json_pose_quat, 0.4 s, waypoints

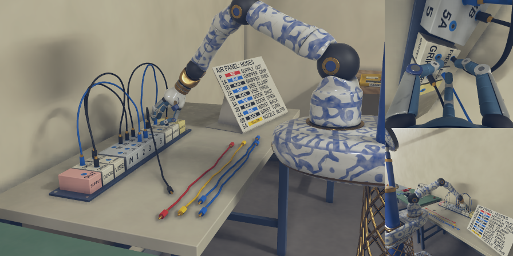R 697 -276 98, 62 -3 -78, 77 -14 62, 25, tips 0 -20 147, 18 11 147, -18 10 147. Base. Camera 110 1279 530, 27 -92 -27, -96 -27 -3
{"arm": {"position": [0.697, -0.276, 0.098], "rotation": [0.226, 0.716, 0.615, 0.242], "gripper": 0.025, "thumb": [0.000, -0.020, 0.147], "index": [0.018, 0.011, 0.147], "middle": [-0.018, 0.010, 0.147]}, "base": [0.000, 0.000, 0.000]}

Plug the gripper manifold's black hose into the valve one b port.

{"arm": {"position": [0.633, -0.251, 0.128], "rotation": [0.241, 0.721, 0.612, 0.220], "gripper": 0.024, "thumb": [0.000, -0.019, 0.146], "index": [0.017, 0.010, 0.147]}}
